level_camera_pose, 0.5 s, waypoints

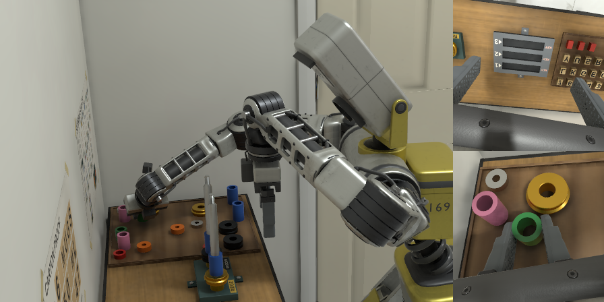R -278 907 1822, -24 69 68, 94 0 33, 30. L 47 623 1221, 0 100 0, 1 0 -100, 110. Base. Camera 945, -2 37 93, 100 5 0
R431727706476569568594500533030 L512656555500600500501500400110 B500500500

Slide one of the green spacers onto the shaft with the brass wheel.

R437703697464569563587500549021
